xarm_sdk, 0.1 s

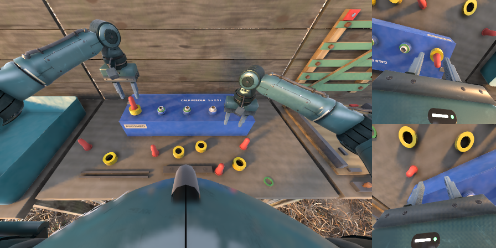R 478 -208 155, 0 0 -100, 22 98 0, 51. L 539 231 256, 1 1 -100, 0 100 1, 49. Base. Head 0 48. Camera 108 0 555, 67 0 -74, 0 -100 0
right.set_servo_cartesian([478.2, -207.6, 155.0, -179.9, -0.2, 167.6])
right.set_gripper_position(391)
left.set_servo_cartesian([539.0, 231.3, 255.7, 179.5, 0.6, -179.8])
left.set_gripper_position(378)
base.move(0.0, 0.0, 0.0)
head.move(-0.1, 47.9)

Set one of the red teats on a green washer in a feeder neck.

right.set_servo_cartesian([443.9, -232.1, 142.5, -180.4, -0.2, 168.5])
left.set_servo_cartesian([521.7, 280.3, 245.0, 179.4, 0.3, -179.7])
head.move(0.0, 47.7)
